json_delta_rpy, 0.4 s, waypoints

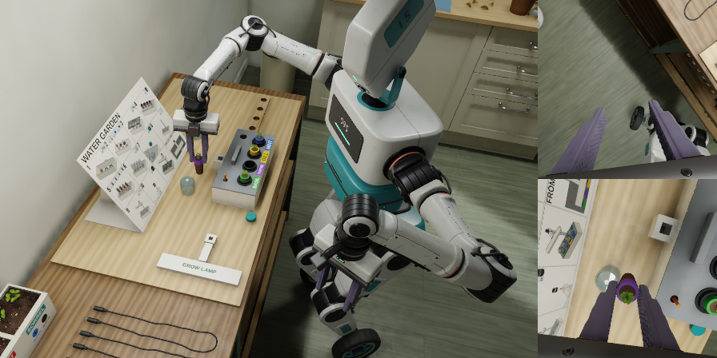R 524 -190 151, 1 0 -100, -93 37 0, 29. L 350 441 291, 0 0 -100, 51 -86 0, 60. Base. Camera 684 875 1148, -25 -66 -71, -95 29 6

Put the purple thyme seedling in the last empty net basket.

{"right": {"position": {"x": -78.6, "y": 10.8, "z": 40.4}, "rotation": {"roll": 0.2, "pitch": 0.2, "yaw": 25.9}, "grip": 0.21}, "left": {"position": {"x": 0.0, "y": -0.1, "z": 0.0}, "rotation": {"roll": 0.0, "pitch": 0.1, "yaw": 0.0}}}
